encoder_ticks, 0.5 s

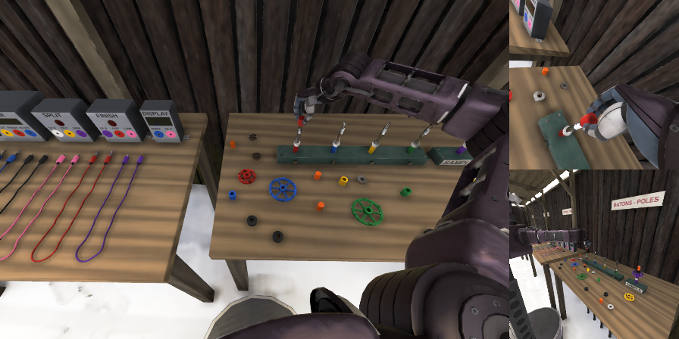R joints 96 70 -97 101 -107 54 -149, 537 -317 177, 1 0 -100, 100 9 1, 14, tips 13 25 104, 20 52 105, 5 52 105, -8 35 47, -18 35 43. Torso joints 693. Base. Camera 122 -28 557, 58 -20 -79, -33 -95 0
3139,2849,940,3196,833,2668,354,14,13,25,104,20,52,105,5,52,105,-8,35,47,-18,35,43,693,0,0,2048

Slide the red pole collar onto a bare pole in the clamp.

3120,2848,934,3195,816,2646,364,0,15,41,99,18,44,102,5,44,102,-8,36,47,-18,35,43,693,0,0,2048
